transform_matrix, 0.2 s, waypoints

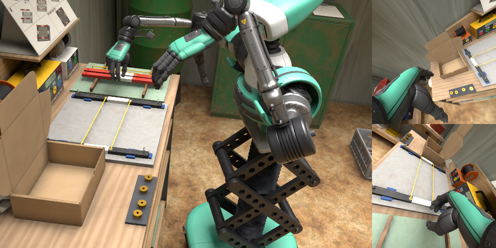R 533 -303 960, 1 0 -100, 58 81 1, 28, tips 15 25 125, 24 68 126, 6 69 126, -10 40 66, -21 39 60. L 413 323 1268, 0 0 -100, -100 0 0, 96, tips 15 12 123, 21 -106 124, 4 -106 125, -13 -107 122, -28 -104 102. Base. Camera 589 1151 1701, -20 -81 -55, -98 18 9
right matrix: -0.815 0.580 0.008 0.533 0.580 0.815 0.002 -0.303 -0.005 0.007 -1.000 0.960; gripper: 0.028; thumb: 0.015 0.025 0.125; index: 0.024 0.068 0.126; middle: 0.006 0.069 0.126; ring: -0.010 0.040 0.066; little: -0.021 0.039 0.060
left matrix: 0.000 -1.000 0.002 0.413 -1.000 0.000 -0.003 0.323 0.003 -0.002 -1.000 1.268; gripper: 0.096; thumb: 0.015 0.012 0.123; index: 0.021 -0.106 0.124; middle: 0.004 -0.106 0.125; ring: -0.013 -0.107 0.122; little: -0.028 -0.104 0.102
base: 0.000 0.000 0.000

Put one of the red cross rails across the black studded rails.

right matrix: -0.949 0.315 0.008 0.524 0.315 0.949 0.002 -0.367 -0.007 0.005 -1.000 0.955; ring: -0.010 0.040 0.065; little: -0.022 0.040 0.059
left matrix: 0.000 -1.000 -0.001 0.413 -1.000 0.000 0.001 0.323 -0.001 0.001 -1.000 1.268
base: 0.000 0.000 0.001
